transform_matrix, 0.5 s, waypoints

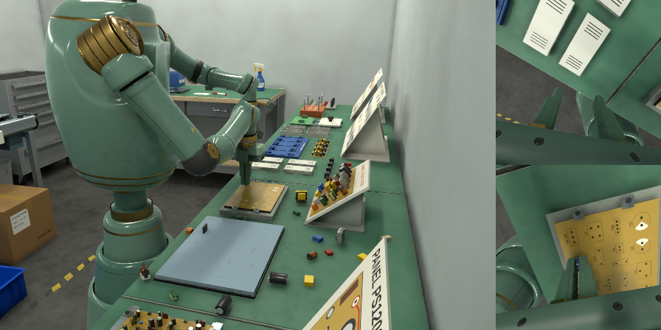R 350 49 848, 0 1 -100, 94 -34 0, 4. L 372 289 907, 1 0 -100, 0 -100 0, 44. Base. Camera 297 -1138 1306, 5 95 -32, 100 -5 0
right matrix: 0.338 0.941 0.001 0.350 0.941 -0.338 0.007 0.049 0.007 -0.002 -1.000 0.848; gripper: 0.004
left matrix: 1.000 -0.001 0.009 0.372 -0.001 -1.000 0.004 0.289 0.009 -0.004 -1.000 0.907; gripper: 0.044
base: 0.000 0.000 0.000

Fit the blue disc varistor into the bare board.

right matrix: 0.341 0.940 -0.001 0.351 0.940 -0.341 0.002 0.048 0.001 -0.002 -1.000 0.841; gripper: 0.006
left matrix: 1.000 0.000 0.000 0.372 0.000 -1.000 0.000 0.289 0.000 0.000 -1.000 0.907
base: 0.000 0.000 0.001
